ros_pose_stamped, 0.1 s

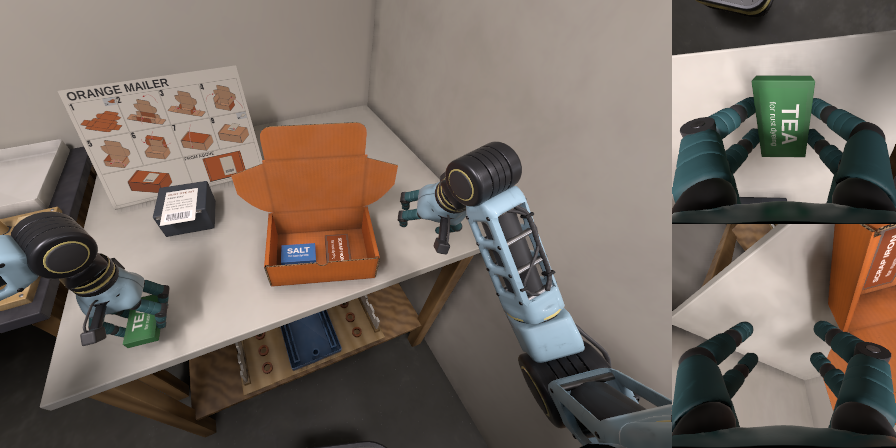R 515 -224 136, 47 1 -88, 23 96 13, 58, tips 18 -37 131, 19 37 131, -19 37 131, -19 -37 131. L 391 324 56, 0 0 -100, -17 99 0, 45, tips 18 30 130, 19 -31 131, -19 -31 131, -19 30 131. Base. Head -6 48. Camera 131 -7 567, 66 -7 -75, -10 -100 0
right_pose: {position: {x: 0.5152, y: -0.2244, z: 0.1359}, orientation: {x: 0.130, y: 0.961, z: 0.035, w: 0.242}}
right_gripper: {position: 0.0576}
right_thumb: {thumb_x: 0.0185, thumb_y: -0.0372, thumb_z: 0.1311}
right_index: {index_x: 0.0186, index_y: 0.0366, index_z: 0.1313}
right_middle: {middle_x: -0.0186, middle_y: 0.0366, middle_z: 0.1311}
right_ring: {ring_x: -0.0186, ring_y: -0.0366, ring_z: 0.1312}
left_pose: {position: {x: 0.3910, y: 0.3238, z: 0.0557}, orientation: {x: -0.085, y: 0.996, z: -0.002, w: 0.001}}
left_gripper: {position: 0.0447}
left_thumb: {thumb_x: 0.0184, thumb_y: 0.0297, thumb_z: 0.1298}
left_index: {index_x: 0.0186, index_y: -0.0311, index_z: 0.1305}
left_middle: {middle_x: -0.0186, middle_y: -0.0308, middle_z: 0.1308}
left_ring: {ring_x: -0.0186, ring_y: 0.0301, ring_z: 0.1305}
base: {forward: 0.0000, left: 0.0000, turn_left: 0.000}
head: {pan: -0.099, tilt: 0.839}

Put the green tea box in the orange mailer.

right_pose: {position: {x: 0.5154, y: -0.2243, z: 0.1357}, orientation: {x: 0.130, y: 0.961, z: 0.036, w: 0.242}}
right_gripper: {position: 0.0575}
right_thumb: {thumb_x: 0.0185, thumb_y: -0.0368, thumb_z: 0.1306}
right_index: {index_x: 0.0186, index_y: 0.0370, index_z: 0.1314}
right_middle: {middle_x: -0.0186, middle_y: 0.0370, middle_z: 0.1311}
right_ring: {ring_x: -0.0186, ring_y: -0.0369, ring_z: 0.1312}
left_pose: {position: {x: 0.3918, y: 0.3224, z: 0.0774}, orientation: {x: -0.087, y: 0.996, z: -0.002, w: 0.001}}
left_gripper: {position: 0.0301}
left_thumb: {thumb_x: 0.0184, thumb_y: 0.0044, thumb_z: 0.1208}
left_index: {index_x: 0.0186, index_y: 0.0088, index_z: 0.1132}
left_middle: {middle_x: -0.0186, middle_y: 0.0091, middle_z: 0.1129}
left_ring: {ring_x: -0.0186, ring_y: -0.0093, ring_z: 0.1129}
base: {forward: -0.0001, left: 0.0001, turn_left: 0.000}
head: {pan: -0.100, tilt: 0.838}
